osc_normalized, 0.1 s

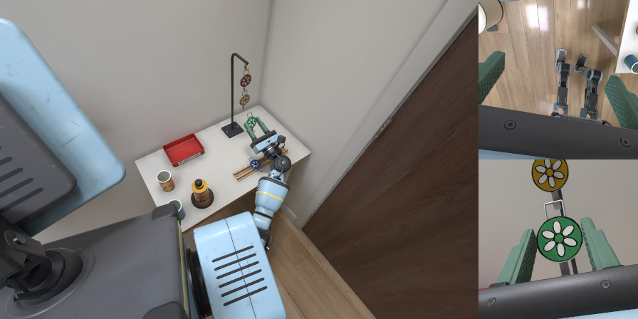R 585 -499 180, 91 25 34, 26 -96 0, 49. L 493 252 490, 0 0 -100, 0 -100 0, 110. Base. Camera 9 -223 808, 54 -21 -81, -33 -94 2

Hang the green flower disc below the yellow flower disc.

[0.042, 0.010, 0.015, 0.000, 0.000, 0.000, 0.22, 0.000, 0.000, 0.000, 0.000, 0.000, 0.000, -1.00, 0.000, 0.000, 0.000]
